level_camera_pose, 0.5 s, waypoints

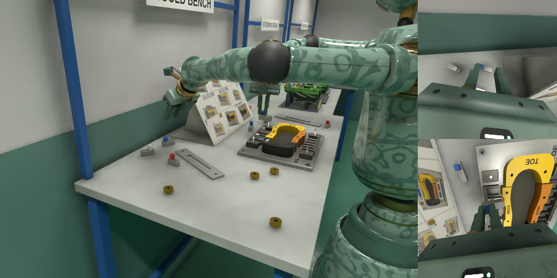R 218 297 1059, 1 100 1, 95 -1 -33, 12. L -124 286 939, -44 79 44, 70 0 71, 33. Base. Camera 409, 1 37 93, 100 -3 0
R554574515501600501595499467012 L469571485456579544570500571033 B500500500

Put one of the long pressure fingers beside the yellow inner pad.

R553579505500600500589500455000 L464582487459575553579500561033
